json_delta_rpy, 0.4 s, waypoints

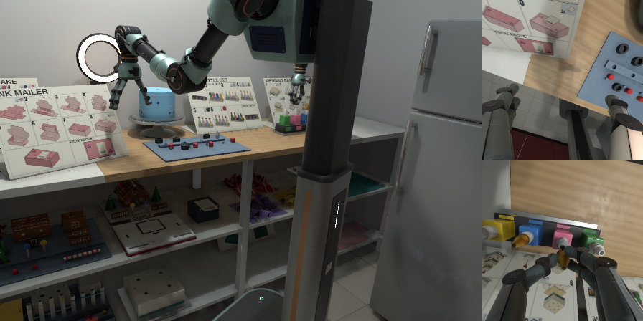R 396 -709 169, 0 3 -100, 12 99 3, 9, tips 0 -15 145, 12 10 147, -12 12 146. L 589 196 220, 0 0 -100, 0 -100 0, 126, tips 0 75 145, 12 -74 147, -12 -74 147. Base. Camera -520 997 466, 56 -76 -32, -79 -61 6

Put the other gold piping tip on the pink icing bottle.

{"right": {"position": {"x": -1.8, "y": 1.0, "z": -1.5}, "rotation": {"roll": -0.1, "pitch": 0.0, "yaw": 0.0}, "grip": 0.00, "thumb": {"thumb_x": 0.0, "thumb_y": 8.1, "thumb_z": -3.1}, "index": {"index_x": 0.0, "index_y": -6.7, "index_z": -2.8}, "middle": {"middle_x": 0.0, "middle_y": -6.5, "middle_z": -2.5}}, "left": {"position": {"x": 0.0, "y": 0.0, "z": 0.2}, "rotation": {"roll": 0.1, "pitch": 0.0, "yaw": 0.0}}, "base": {"forward": -0.1, "left": 0.2, "turn_left": 0.0}}
